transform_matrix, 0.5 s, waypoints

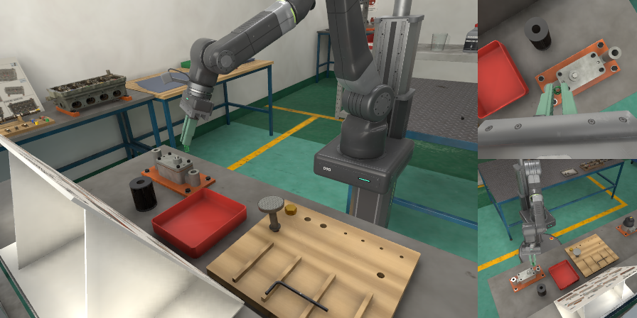R 588 -285 140, 37 -17 -92, -43 -90 -1, 12. Base. Camera 1056 329 465, -65 -60 -46, -65 76 -7
matrix: 0.825 -0.431 0.367 0.588 -0.397 -0.902 -0.167 -0.285 0.403 -0.008 -0.915 0.140; gripper: 0.012
base: 0.000 0.000 0.000

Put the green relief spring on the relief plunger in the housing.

matrix: 0.725 -0.612 0.316 0.595 -0.561 -0.791 -0.244 -0.414 0.399 -0.001 -0.917 0.135; gripper: 0.008
